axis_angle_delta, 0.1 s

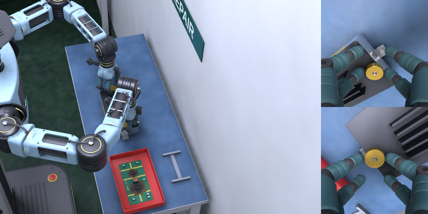R 483 -117 865, 0 0 -100, 54 84 0, 30, tips 18 -23 131, 19 23 131, -19 22 131, -19 -22 131. L 450 100 865, 0 0 -100, 61 80 0, 28, tips 19 22 131, 19 -23 131, -19 -23 131, -19 23 131. Base. Camera 254 -1244 2349, 19 61 -77, 96 -26 3

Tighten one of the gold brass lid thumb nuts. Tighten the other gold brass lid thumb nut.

right position: 0.3 1.2 0.0; rotation: 0.00 0.00 1.00 39.0; gripper: 2.2; thumb: 0.0 0.4 0.0; index: 0.0 -0.5 0.0; middle: 0.0 -0.4 0.0; ring: 0.0 0.4 0.0
left position: -0.3 -1.1 0.0; rotation: -0.01 0.00 1.00 38.0; gripper: 2.1; thumb: 0.0 -0.5 0.0; index: 0.0 0.4 0.0; middle: 0.0 0.3 0.0; ring: 0.0 -0.3 0.0
base: 0.0 0.0 0.0
